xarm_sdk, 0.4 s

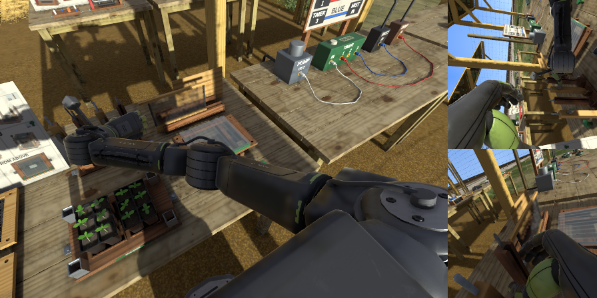R 678 -17 148, 83 0 -56, 1 -100 1, 42, tips 15 18 124, 21 75 125, 4 75 125, -13 76 122, -27 78 110. L 521 259 379, 72 -11 -69, -6 97 -22, 80, tips 15 1 124, 21 -94 125, 4 -95 125, -13 -94 122, -28 -95 107. Base. Head -31 51. Camera 90 -36 605, 54 -32 -77, -51 -86 0
right.set_servo_cartesian([678.3, -16.6, 148.3, 178.6, -55.6, 1.9])
right.set_gripper_position(374)
right.move_thumb(15.3, 18.2, 124.0)
right.move_index(21.0, 75.4, 125.2)
right.move_middle(3.9, 75.5, 125.3)
right.move_ring(-12.6, 76.0, 121.8)
right.move_little(-27.3, 78.2, 109.5)
left.set_servo_cartesian([520.7, 258.6, 378.7, -162.5, 43.7, -164.1])
left.set_gripper_position(709)
left.move_thumb(14.9, 0.8, 124.1)
left.move_index(21.1, -94.0, 125.2)
left.move_middle(4.0, -94.7, 125.4)
left.move_ring(-12.5, -94.4, 121.7)
left.move_little(-27.8, -94.5, 107.2)
base.move(0.0, 0.0, 0.0)
head.move(-30.5, 50.6)

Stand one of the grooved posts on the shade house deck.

right.set_servo_cartesian([682.4, -16.7, 145.3, 178.8, -55.5, 1.9])
right.set_gripper_position(375)
right.move_thumb(15.4, 18.1, 124.1)
right.move_ring(-12.7, 75.5, 121.7)
right.move_little(-27.2, 78.5, 109.5)
left.set_servo_cartesian([520.3, 258.6, 378.6, -162.5, 43.7, -164.2])
left.move_thumb(14.9, 1.3, 124.6)
left.move_index(21.0, -93.9, 125.5)
left.move_middle(3.9, -95.5, 125.4)
left.move_ring(-12.5, -94.6, 121.7)
left.move_little(-27.9, -95.5, 107.2)
base.move(0.0, -0.1, 0.0)
head.move(-30.4, 50.6)
